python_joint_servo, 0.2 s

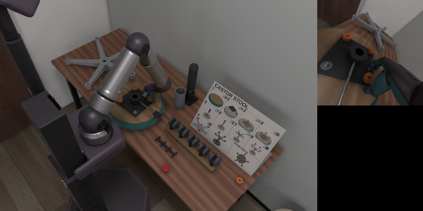R joints -8 54 -5 102 -106 -42 37, 486 142 86, 1 0 -100, 12 99 0, 44, tips 15 17 125, 24 76 125, 6 77 125, -10 40 66, -22 40 59. Torso joints 671. Base. Camera -192 -673 1307, 43 47 -77, 74 -67 1
arm.servo_j([-0.138, 0.940, -0.093, 1.785, -1.854, -0.741, 0.641])
arm.gripper.move(0.044)
arm.move_thumb(0.015, 0.017, 0.125)
arm.move_index(0.024, 0.076, 0.125)
arm.move_middle(0.006, 0.077, 0.125)
arm.move_ring(-0.010, 0.040, 0.066)
arm.move_little(-0.022, 0.040, 0.059)
torso.move(0.671)
base.move(0.000, 0.000, 0.000)

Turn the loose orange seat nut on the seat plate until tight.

arm.servo_j([-0.210, 1.033, -0.161, 1.542, -2.263, -1.053, 0.572])
arm.gripper.move(0.045)
arm.move_thumb(0.015, 0.017, 0.124)
arm.move_middle(0.006, 0.076, 0.125)
